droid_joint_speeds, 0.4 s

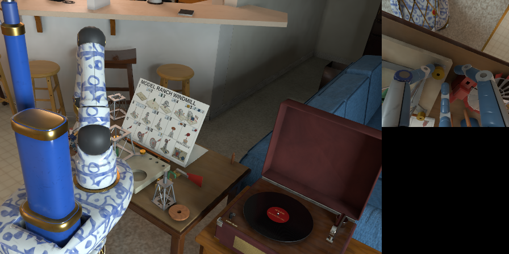R joints -33 33 12 128 -17 21 -7, 310 246 60, -1 0 -100, 39 92 -1, 43, tips 0 -33 148, 24 14 146, -24 13 147. Torso joints 539. Base. Camera -778 -643 1009, 81 30 -51, 39 -92 8

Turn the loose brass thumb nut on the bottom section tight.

[-0.05, -0.09, -0.03, 0.21, -0.02, -0.13, 0.06, 0.73, 0.000, 0.007, -0.002, 0.000, 0.000, 0.000, 0.000, 0.000, 0.000, 0.000, 0.000, 0.000, 0.002]
